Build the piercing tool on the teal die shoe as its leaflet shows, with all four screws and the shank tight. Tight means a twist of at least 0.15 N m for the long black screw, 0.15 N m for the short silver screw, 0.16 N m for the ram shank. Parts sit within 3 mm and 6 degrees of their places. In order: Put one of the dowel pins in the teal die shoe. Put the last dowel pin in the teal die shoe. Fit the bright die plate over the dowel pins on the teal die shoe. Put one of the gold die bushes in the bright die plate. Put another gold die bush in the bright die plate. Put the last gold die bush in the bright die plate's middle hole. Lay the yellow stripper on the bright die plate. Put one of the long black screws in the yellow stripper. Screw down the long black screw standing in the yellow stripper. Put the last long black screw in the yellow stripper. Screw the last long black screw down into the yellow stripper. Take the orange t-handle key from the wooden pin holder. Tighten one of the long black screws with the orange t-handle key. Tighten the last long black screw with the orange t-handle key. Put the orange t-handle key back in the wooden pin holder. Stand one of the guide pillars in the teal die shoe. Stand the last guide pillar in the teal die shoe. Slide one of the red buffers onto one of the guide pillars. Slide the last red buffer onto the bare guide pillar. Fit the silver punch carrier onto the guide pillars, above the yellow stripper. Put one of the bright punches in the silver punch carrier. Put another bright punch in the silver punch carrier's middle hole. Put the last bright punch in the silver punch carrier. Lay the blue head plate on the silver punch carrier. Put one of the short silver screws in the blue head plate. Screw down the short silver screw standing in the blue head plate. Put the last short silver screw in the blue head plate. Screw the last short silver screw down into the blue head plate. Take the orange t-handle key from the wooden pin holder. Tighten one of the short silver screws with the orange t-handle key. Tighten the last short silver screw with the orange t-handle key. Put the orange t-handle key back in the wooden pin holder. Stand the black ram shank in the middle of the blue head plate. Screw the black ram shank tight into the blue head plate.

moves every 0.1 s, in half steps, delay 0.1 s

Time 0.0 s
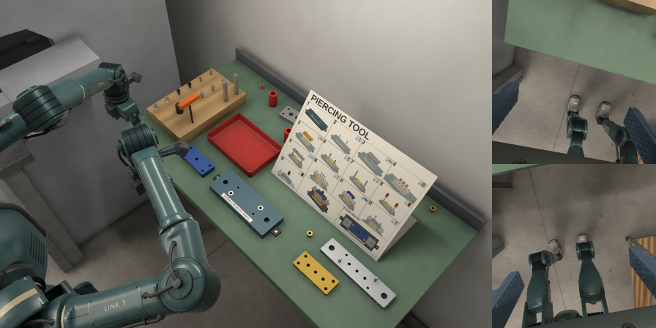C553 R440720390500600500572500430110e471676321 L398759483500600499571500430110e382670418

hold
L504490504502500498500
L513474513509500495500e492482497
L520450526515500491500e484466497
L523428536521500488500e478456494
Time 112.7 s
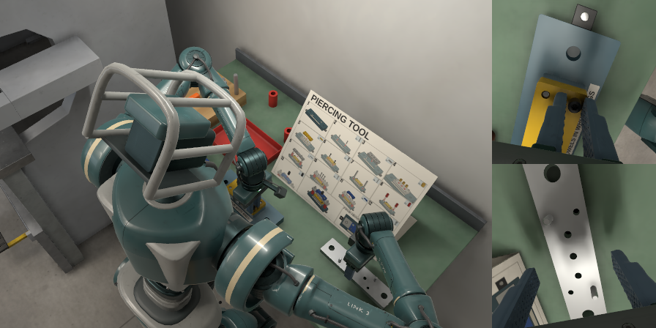C553 R566778375501600499425500433076e570703302 L496775419500600500427500431023e458694478

hold
hold
hold
L500500500500454500500
L502500500500410500500
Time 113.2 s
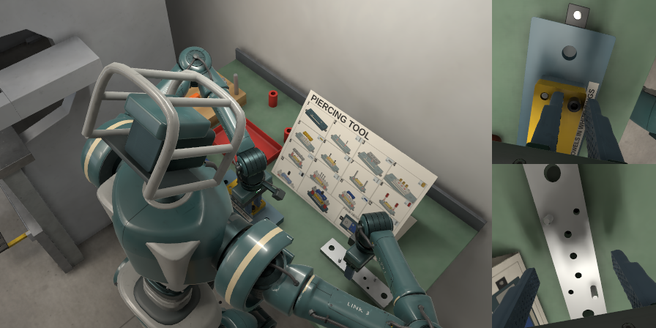C553 R566778375501600500425500433076e570703302 L496775419500600500430500429023e458694478

L500500500500394500500
L500500500500392500500e500500500
L500500498500394500500
L500500498500394500500
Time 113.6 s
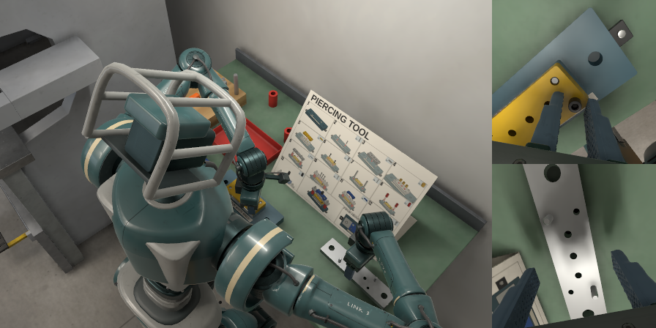C553 R566778375501600500425500433076e570703302 L496775419500600500503500400023e458695478

L500500500500394500500
L502500502500394500500
L502500500500392500500
L500500500500392500500e500502500
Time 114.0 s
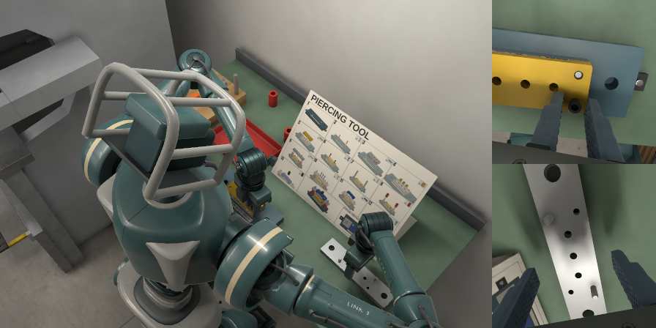C553 R566778375501600500425500433076e570703302 L496775419500600500575500434023e457697479

L500500500500394500500
L500500500500394500500
L500500500500394500500
L500500500500394500500
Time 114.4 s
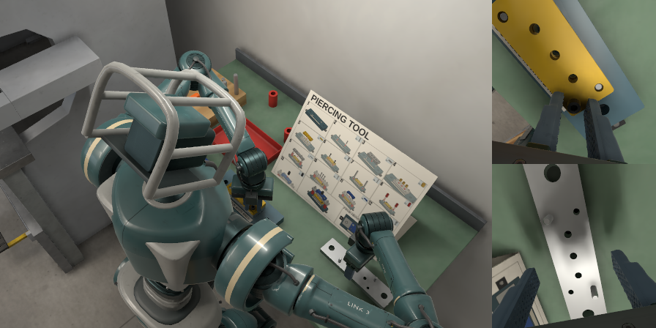C553 R566778375501600500425500433076e570702303 L496775419500600500599500510023e457699479

L500500500500392500500
L500500500500392500500e498504502
L500500500500394500500
L500500500500394500500
